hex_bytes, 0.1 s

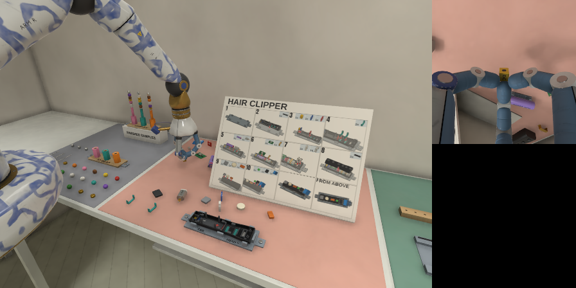R -111 405 728, 4 100 -4, 30 2 95, 4, tips 0 -15 133, 12 8 133, -1 1 131. Base. Camera 467, -1 44 90, 100 2 0

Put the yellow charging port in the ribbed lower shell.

7476E68078277E48ECFFF8008008008008008008087F37F0800800800
